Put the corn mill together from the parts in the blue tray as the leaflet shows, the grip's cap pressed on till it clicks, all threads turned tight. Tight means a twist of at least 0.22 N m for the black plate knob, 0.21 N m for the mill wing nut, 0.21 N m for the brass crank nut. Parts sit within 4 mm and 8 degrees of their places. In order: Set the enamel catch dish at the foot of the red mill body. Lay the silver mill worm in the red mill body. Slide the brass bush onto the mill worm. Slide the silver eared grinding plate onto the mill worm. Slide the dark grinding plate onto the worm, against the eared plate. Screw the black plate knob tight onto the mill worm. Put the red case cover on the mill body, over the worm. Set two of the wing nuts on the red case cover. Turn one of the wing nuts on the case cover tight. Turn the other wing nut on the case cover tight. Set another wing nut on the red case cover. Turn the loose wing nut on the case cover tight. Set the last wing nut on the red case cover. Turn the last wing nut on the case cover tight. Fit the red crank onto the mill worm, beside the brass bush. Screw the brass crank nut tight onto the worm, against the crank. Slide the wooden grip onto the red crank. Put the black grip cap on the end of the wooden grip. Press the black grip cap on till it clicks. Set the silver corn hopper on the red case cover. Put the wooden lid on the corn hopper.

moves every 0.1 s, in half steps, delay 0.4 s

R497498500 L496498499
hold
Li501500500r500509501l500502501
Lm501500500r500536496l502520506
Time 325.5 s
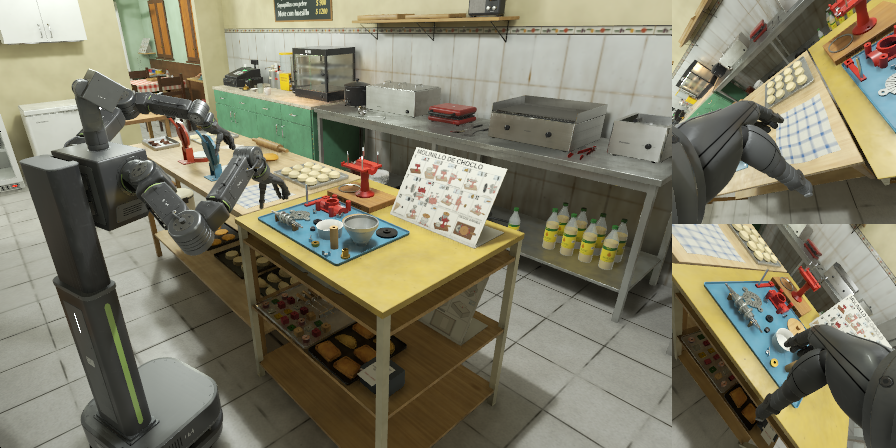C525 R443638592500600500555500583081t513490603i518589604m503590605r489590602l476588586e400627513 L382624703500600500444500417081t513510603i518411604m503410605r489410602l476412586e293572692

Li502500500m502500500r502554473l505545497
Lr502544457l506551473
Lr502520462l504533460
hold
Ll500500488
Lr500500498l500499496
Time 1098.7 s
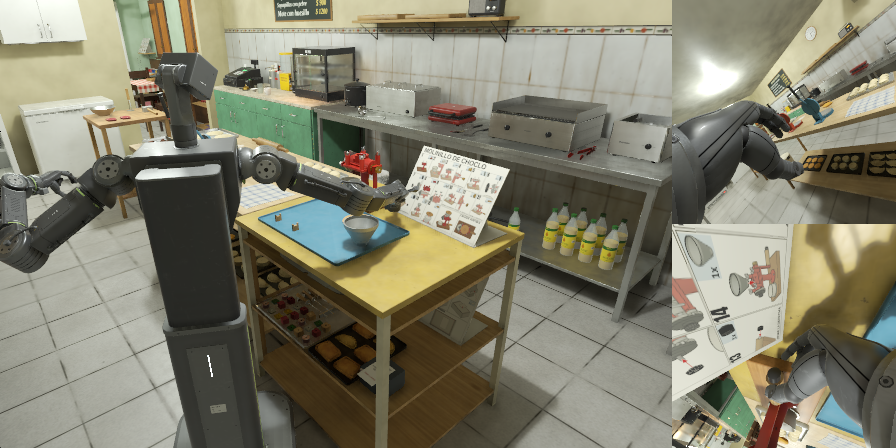C525 R557673680502500600499600500027t512512605i512566606m506537563r492534555l482533550e515630576 L266629614526575560490565424045t512490605i520432605m505432605r491466556l482468550e286638512

hold
hold
hold
hold
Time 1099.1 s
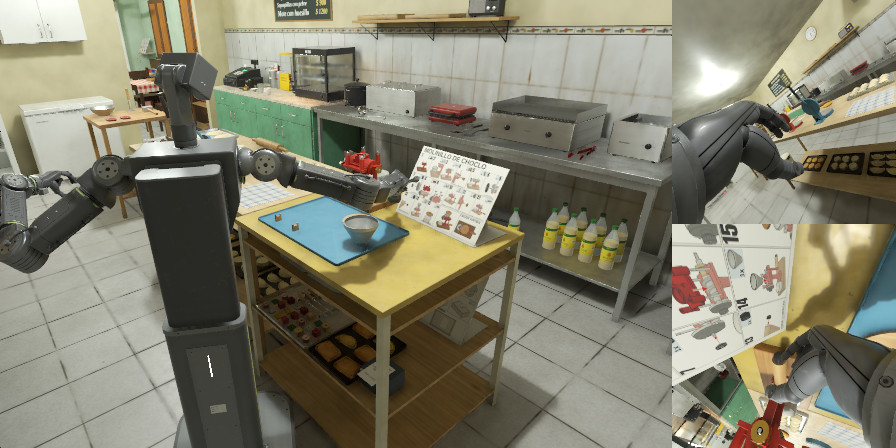C525 R557664679502500600499600500027t512512605i512566606m506537563r492534555l482533550e517625573 L265629614526575561490565424045t512490605i520432605m505432605r491466556l482468550e286638512

B500500498
B500501493
B501502486
B502503479
B502503471
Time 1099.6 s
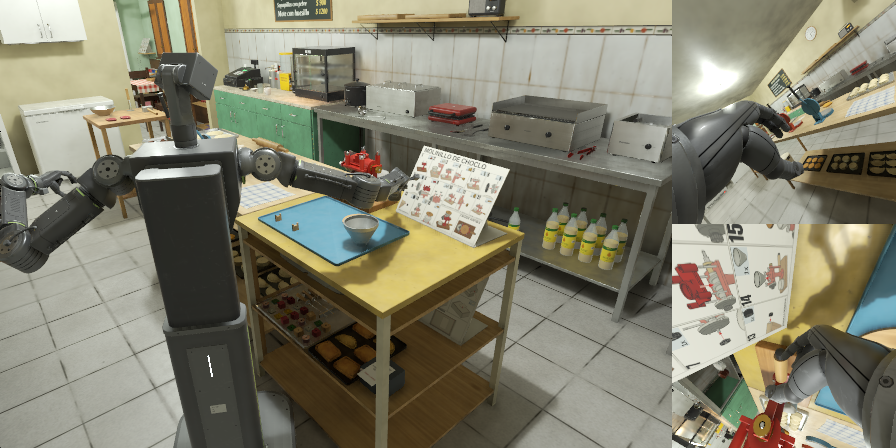C525 R557662679502500600499600500027t512512605i512566606m506537563r492534555l482533550e518624573 L265629614526575560490565424045t512490605i520432605m505432605r491466556l482468550e286638513

B502504464
B503505457
B504506450
B504507444
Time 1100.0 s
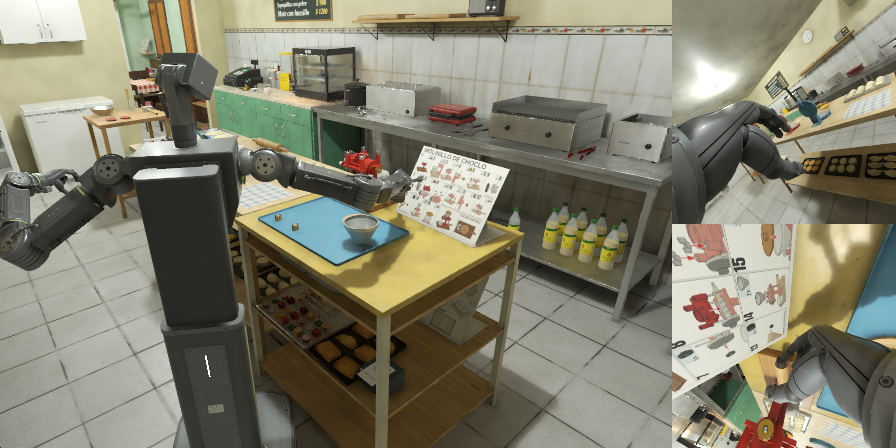C525 R561662673506500600499600500027t512512605i512566606m506537563r492534555l482533550e518624568 L268629619529575559487565425045t512490605i520432605m505432605r491466556l482468550e284638517

B504507440
B505507435
B505508430
B505509426
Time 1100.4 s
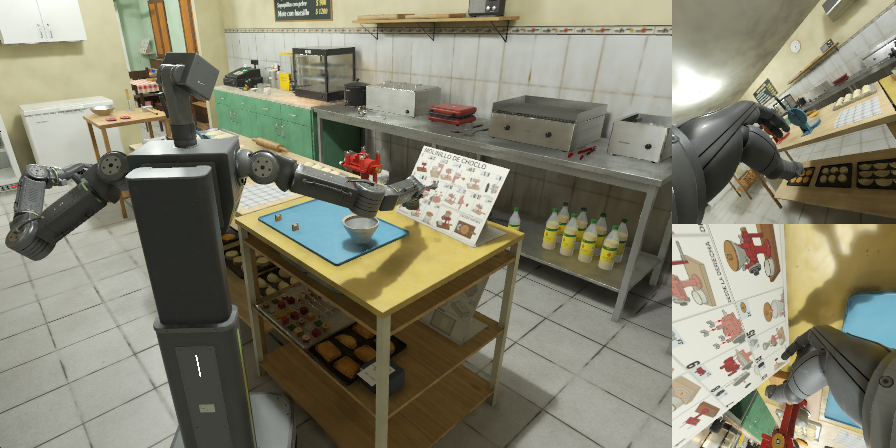C525 R577662648521500598499600501027t512512605i512566606m506537563r492534555l482533550e518624548 L279629639537575554475565428045t512490605i520432605m505432605r491466556l482468550e279638538

B506509423
B506509420
B506509418
B506509418
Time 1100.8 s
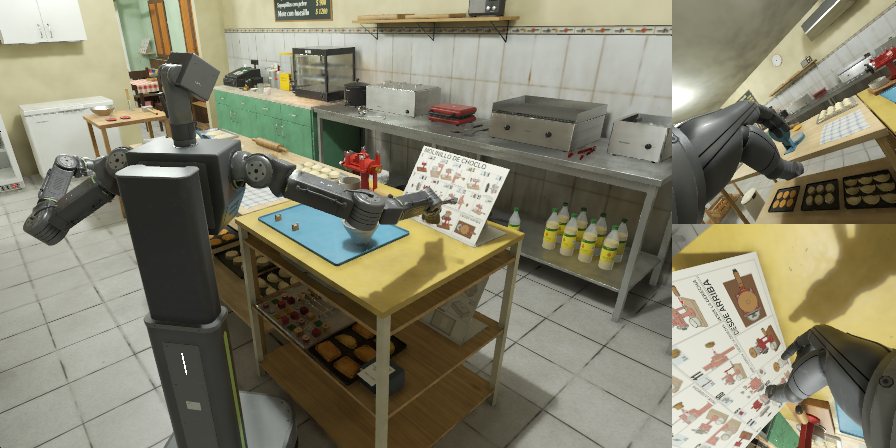C525 R591662616537500593499600501027t512512605i512566606m506537563r492534555l482533550e516624531 L295629659546575547463565433045t512490605i520432605m505432605r491466556l482468550e278638557

B506510417
B506510417
B506509418
B506509420
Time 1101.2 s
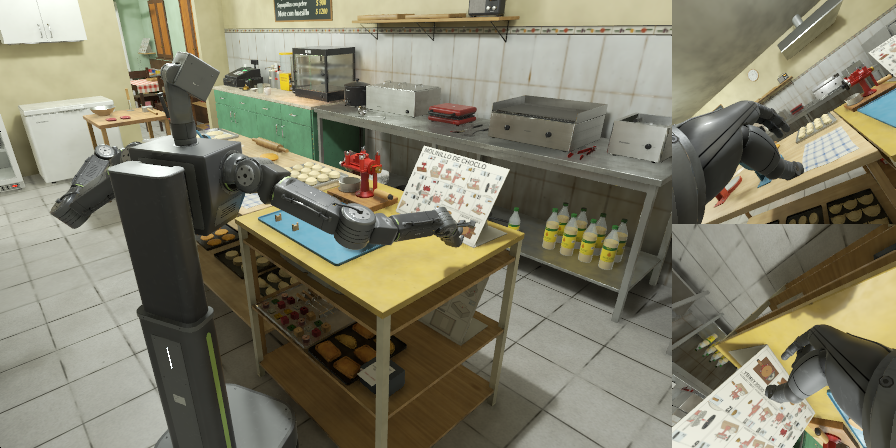C525 R599662569559500581499600501027t512512605i512566606m506537563r492534555l482533550e506624504 L323629682556575534448565444045t512490605i520432605m505432605r491466556l482468550e282638587

B505509423
B505509426
B505508429
B505508433
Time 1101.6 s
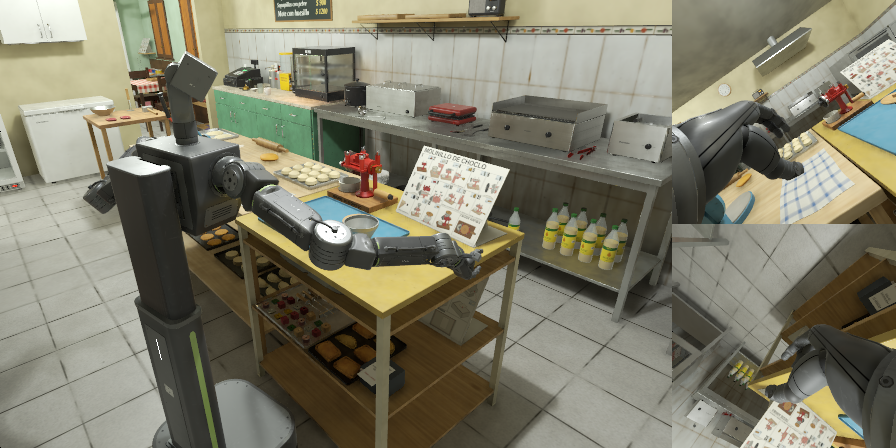C525 R596662519577500564500600501027t512512605i512566606m506537563r492534555l482533550e490624480 L357629698563575519436565459045t512490605i520432605m505432605r491466556l482468550e294638617

B505507438
B504506444
B503506450
B503505456
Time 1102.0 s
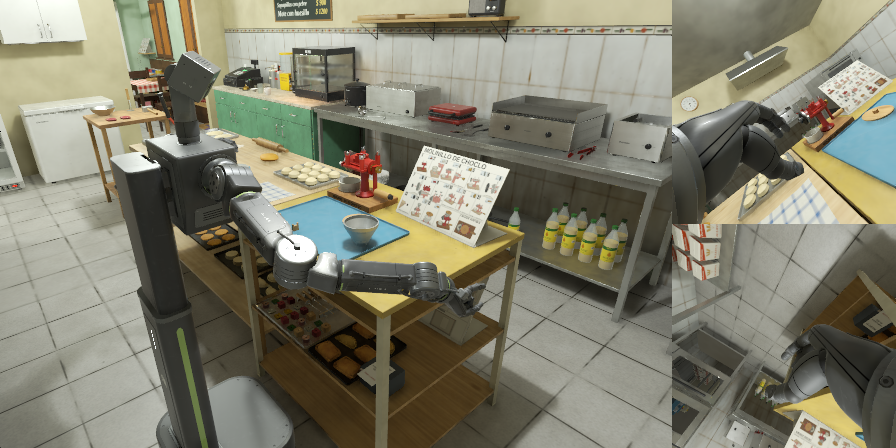C525 R583662476590500545500600501027t512512605i512566606m506537563r492534555l482533550e470624462 L391629705566575504428565474045t512490605i520432605m505432605r491466556l482468550e310638640

B503504462
B502504469
B501503476
B501502484
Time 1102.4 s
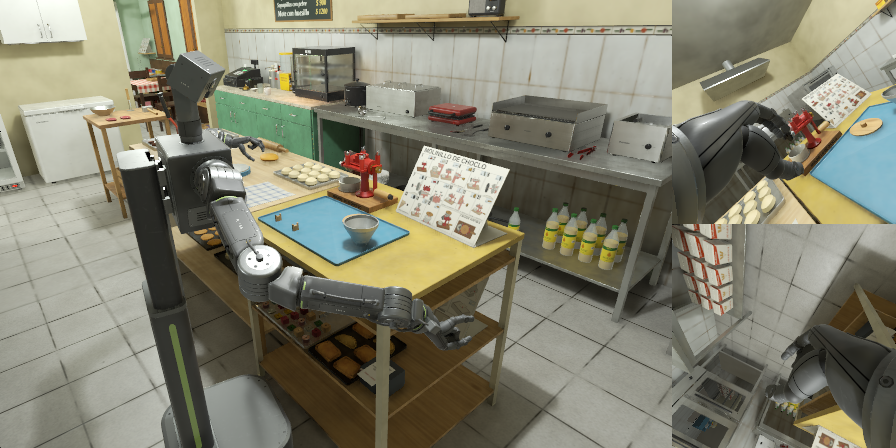C525 R567662446596500528500600501027t512512605i512566606m506537563r492534555l482533550e453624452 L417629705566575493425564487045t512490605i520432605m505432605r491466556l482468550e326638655

B501501492
hold
hold
hold
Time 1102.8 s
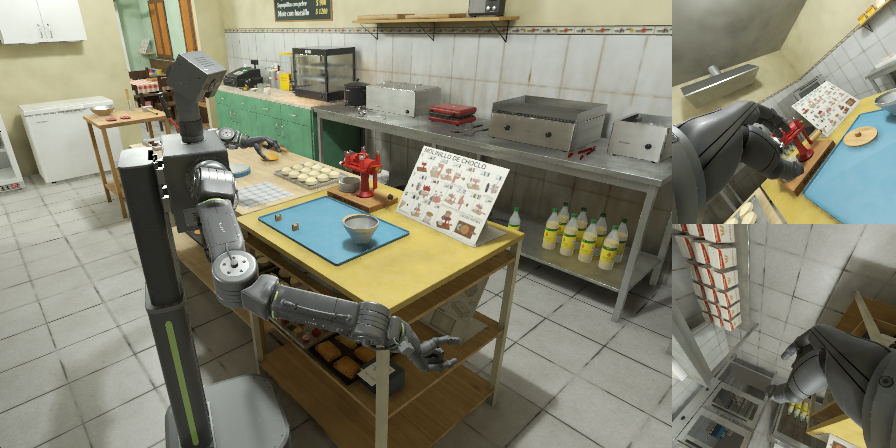C525 R555662431598500519500600501027t512512605i512566606m506537563r492534555l482533550e442624447 L432629702565575486424564495045t512490605i520432605m505432605r491466556l482468550e336638662

hold
L505498495t500495500i500505500m500505500
L517498485
L536496470502500500500t500495500i500505500m500505500
L555496455t500495500i500505500m500504500
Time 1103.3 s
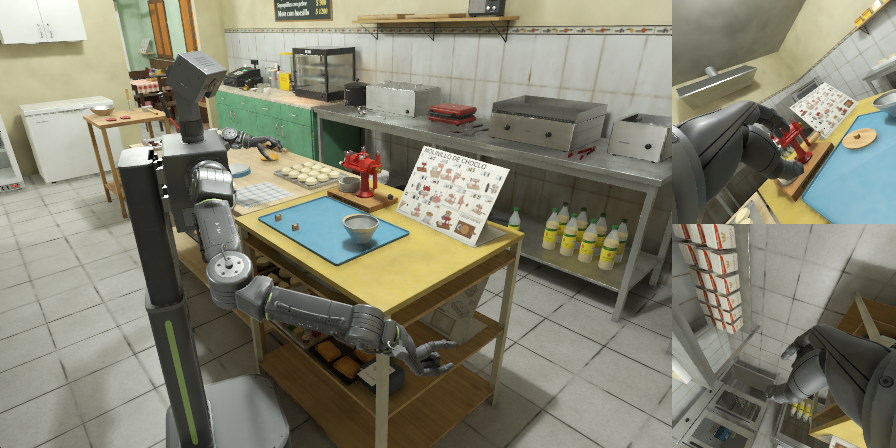C525 R553662428599500517500600501027t512512605i512566606m506537563r492534555l482533550e441624447 L434629702564575486424565496045t512490605i520432605m505432605r491466556l482468550e338638663

L574492440504500499500t500497500i500502500m500501500
L589492428504500499500t501490498i499505499m500505499r500500498l501499498e515470535
L598490422503500497500t500497500i500502500m500501500r501500500l501500500e520454547
L602492419503500497500t501491498i499505499m500505499r500500499l501500499
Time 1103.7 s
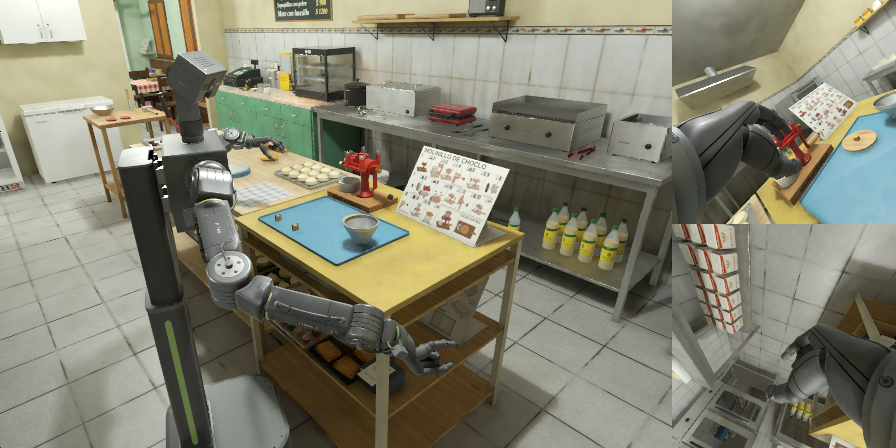C525 R553662429599500517500600501027t512512605i512566606m506537563r492534555l482533550e441624447 L438629699564575486424565496035t512485605i520437605m505438605r491466556l482468550e338638663

L601494417503500497500t500503500i500499500m500499500r500500501l500500501
L598498414505500497500
L594506407t499505501m500498501
L589512402505502497500e582482548
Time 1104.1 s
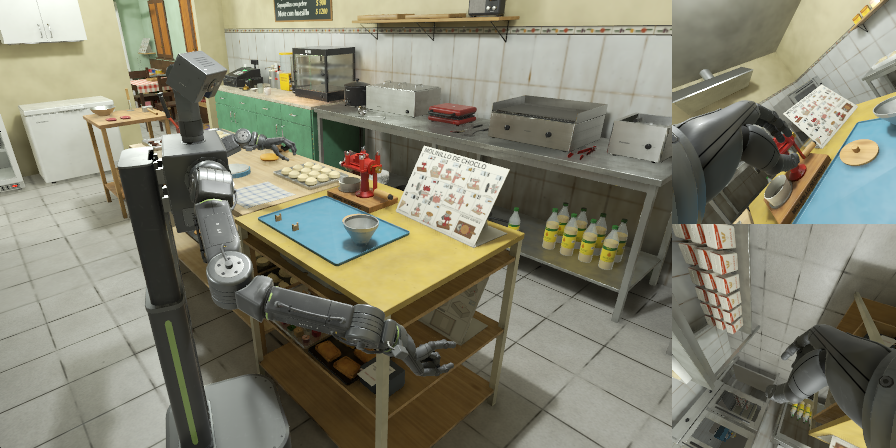C525 R553662428599500517500600501027t512512605i512566606m506537563r492534555l482533550e441624447 L455628686564576488424565497023t513477604i520442605m505441605r492466555l482467550e342631671

L580520400e591532527
L574526399505500497500e597580503
L568536399505500497500e599612477
L564544393505500497500e598626455
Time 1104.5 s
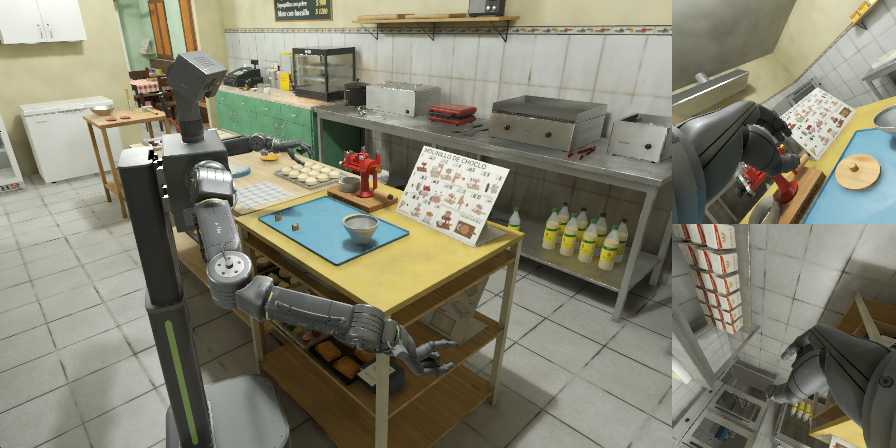C525 R553662428599500517500600501027t512512605i512566606m506537563r492534555l482533550e441624447 L470629673565576490424565499027t513480604i520441605m505440605r492466556l482467550e348622679

L556552391
L549558389503502497500
L540566389503502497500
L535570390505502497500
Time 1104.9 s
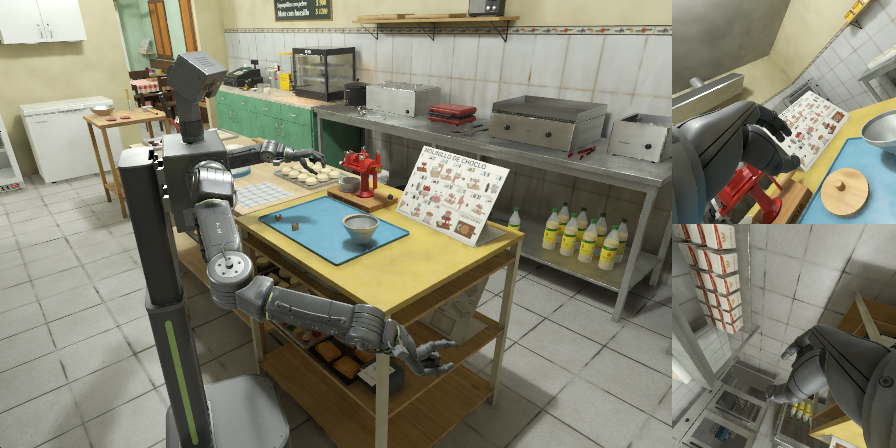C525 R553662429599500517500600501027t512512605i512566606m506537563r492534555l482533550e441624447 L482634657565575492424566500028t512481604i520441605m505440605r492466556l482467550e364631681

L531572393
L530572398504500499500
L526566407504500499500
L521558419
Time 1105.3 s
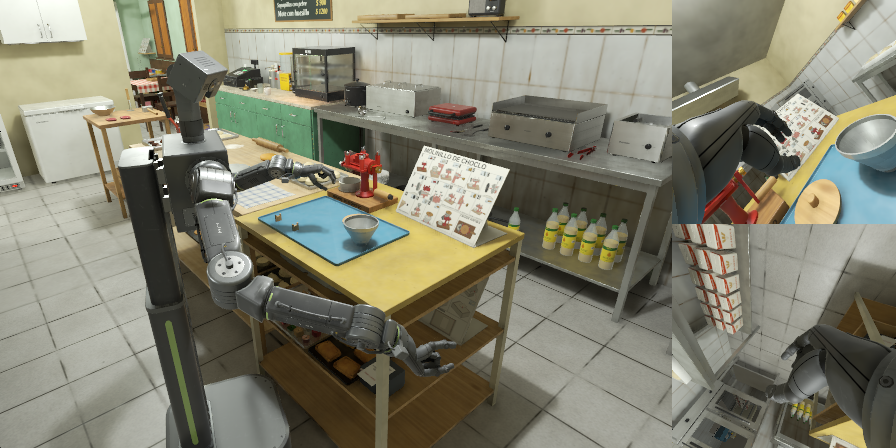C525 R553663428599500517500600501027t512512605i512566606m506537563r492534555l482533550e441624447 L491646637566575493425567503028t512481604i520441605m505440605r492466556l482467550e379655666

L516542438502500500500
L508528459
L503514479
L500506492
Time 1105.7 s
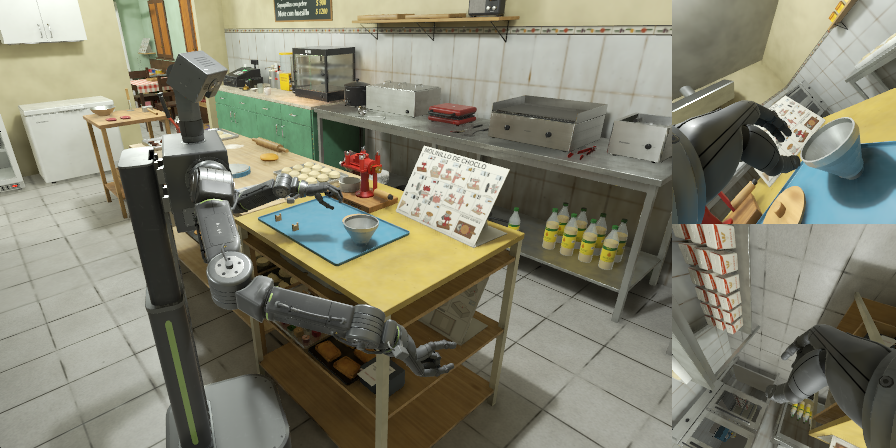C525 R553663428599500517500600501027t512512605i512566606m506537563r492534555l482533550e441624447 L497658621567574495426567504028t512481604i520441605m505440605r492466556l482467550e384666649

hold
hold
hold
hold
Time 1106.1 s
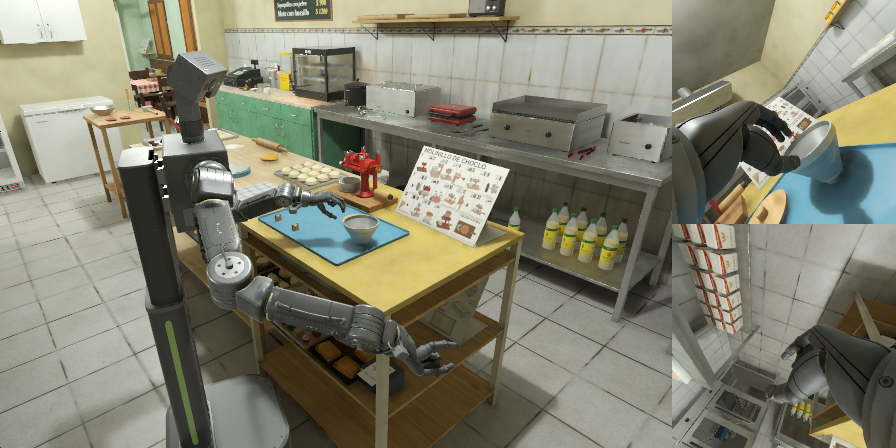C525 R553663428599500517500600501027t512512605i512566606m506537563r492534555l482533550e441624447 L498661615567574496426567505028t512481604i520441605m505440605r492466556l482467550e385669643

hold
L497500505
hold
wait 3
L500508500
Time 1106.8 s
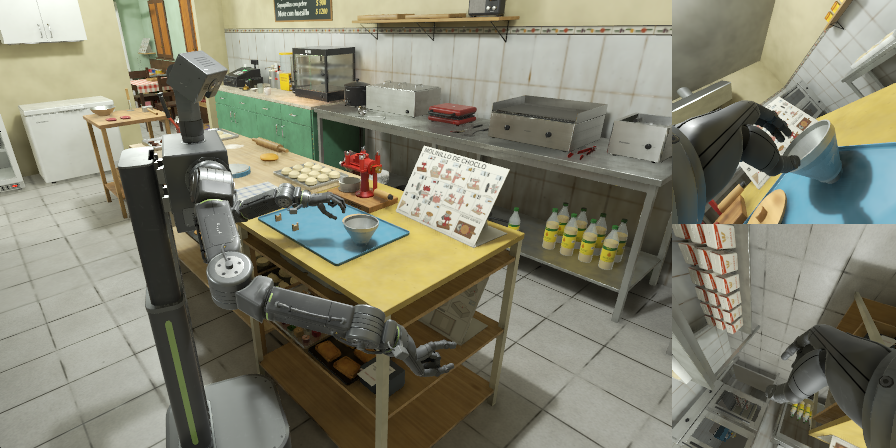C525 R553663428599500517500600501027t512512605i512566606m506537563r492534555l482533550e441624447 L498661615567574495426567505028t512481604i520441605m505440605r492466556l482467550e385669644

L504518499
L510532500
L514544499
L518550498
L516550498
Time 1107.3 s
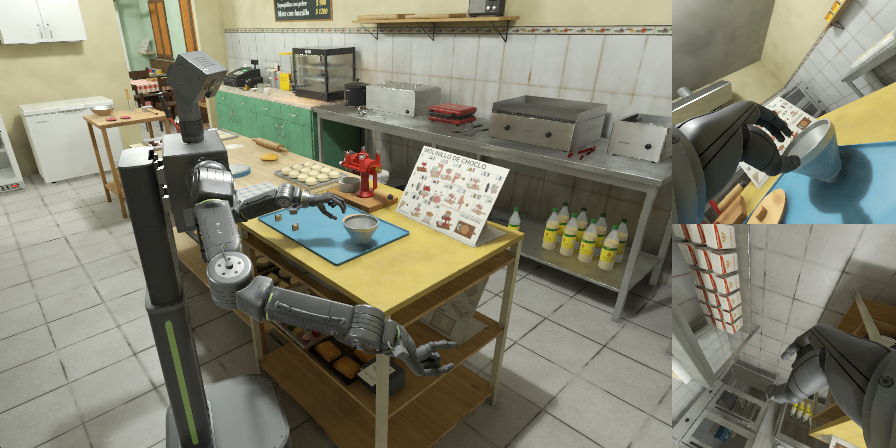C525 R553662428599500517500600501027t512512605i512566606m506537563r492534555l482533550e441624447 L499663615567574496426567505028t512481604i520441605m505440605r492466556l482467550e385669643

L512540499
L508532500
L506522500
L504516501
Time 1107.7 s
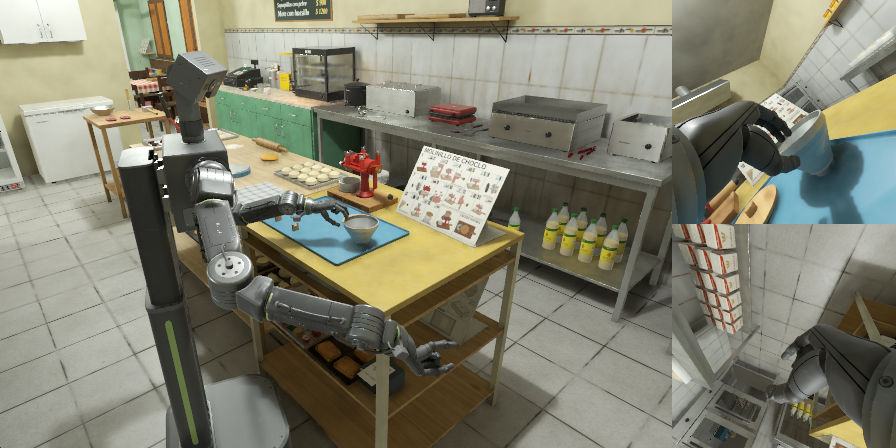C525 R553662428599500517500600501027t512512605i512566606m506537563r492534555l482533550e441624447 L501670615567574495426567505028t512481604i520441605m505440605r492466556l482467550e385670641

L502510501
hold
hold
Lt500496500i500502500m500503500
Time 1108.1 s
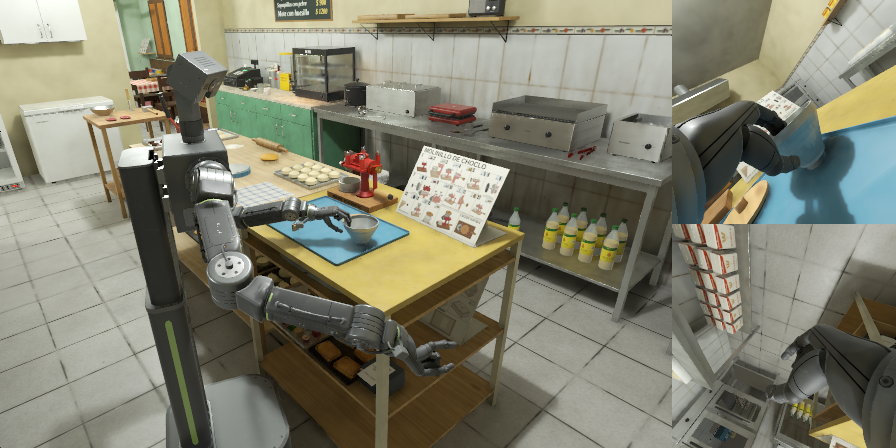C525 R553662428599500517500600501027t512512605i512566606m506537563r492534555l482533550e441624447 L503675615567574495426567505028t512481604i520441605m505440605r492466556l482467550e386671639

Lt500494500i500504500m500505500
Lm500505500
Lt500495500i500504500m500506500
Lt500496500i500504500m500506500
Lt500496500i500504500m500506500
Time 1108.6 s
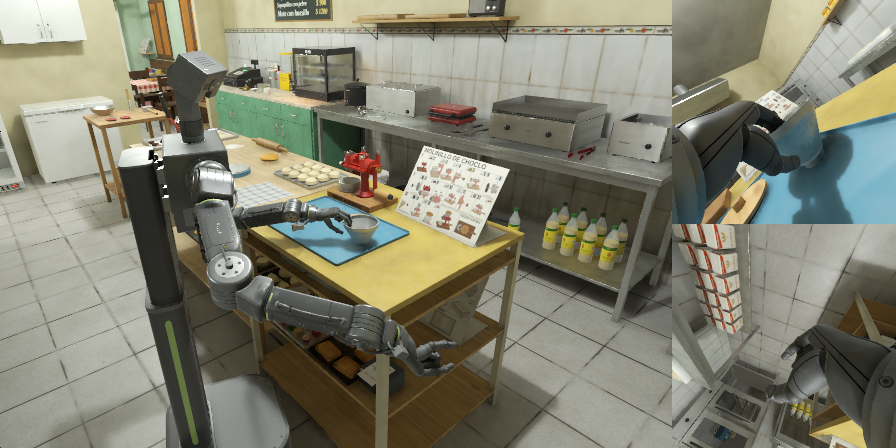C525 R553662428599500517500600501027t512512605i512566606m506537563r492534555l482533550e441624447 L504676615567574495426567505026t512480605i520441605m505441605r492466556l482467550e386671638

Lt500496500i500504500m500506500
Lt500495500i500504500m500506499
Lt500495500i500504500m500500499
Lt500495500i500504500
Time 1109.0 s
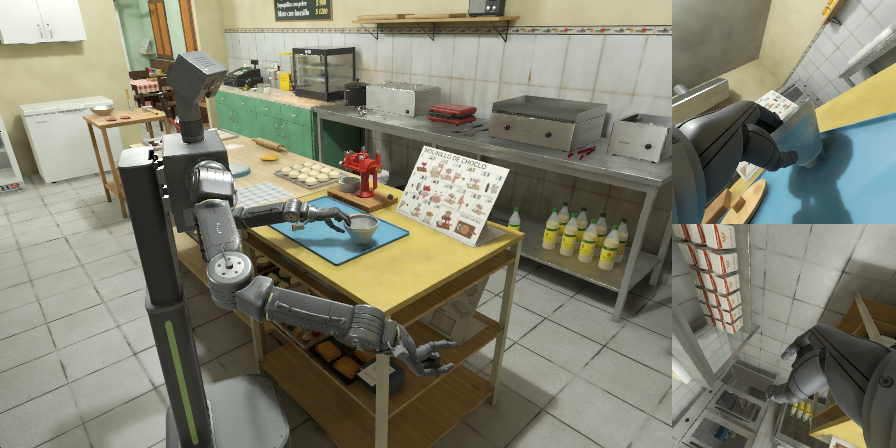C525 R553663428599500517500600501027t512512605i512566606m506537563r492534555l482533550e441624447 L504676615567574495426567505014t513474605i520446605m505448606r492466556l482467550e386671638

Lt500495500i500504500
Lt500497500i500501500m500501500
Lt501492496i499504498m500505498r500500499l500500499
Lt502484492i498508496m499509496r500500497l500500498
